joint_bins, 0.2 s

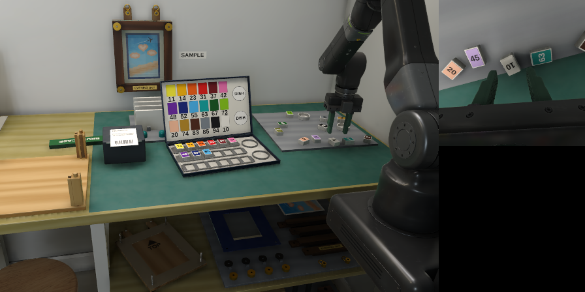R joints 6 49 89 0 42 6, 548 -112 864, 0 1 -100, -21 -98 -1, 43. Torso joints 487. Base. Camera -512 598 1382, 86 -25 -45, -25 -97 5

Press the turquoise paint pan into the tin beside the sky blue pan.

142 133 122 128 130 96 99 128 128 128 128
